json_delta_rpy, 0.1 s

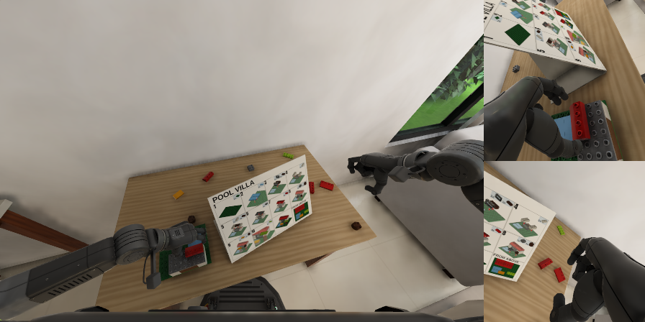R 372 -369 310, 0 1 -100, 97 26 1, 32, tips 15 14 108, 15 80 110, 6 43 74, -10 40 66, -21 39 59. L 239 179 99, 0 0 -100, -56 83 0, 68, tips 15 -5 124, 24 -88 125, 6 -88 125, -10 -40 66, -22 -39 59. Base. Head 0 47. Camera 70 -1 728, 68 0 -73, 0 -100 0

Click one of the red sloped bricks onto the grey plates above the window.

{"left": {"position": {"x": -0.3, "y": -0.5, "z": -0.1}, "grip": 0.64, "thumb": {"thumb_x": 0.0, "thumb_y": -5.7, "thumb_z": 0.0}, "index": {"index_x": 0.0, "index_y": 6.2, "index_z": 0.0}, "middle": {"middle_x": 0.0, "middle_y": 5.9, "middle_z": 0.0}}}
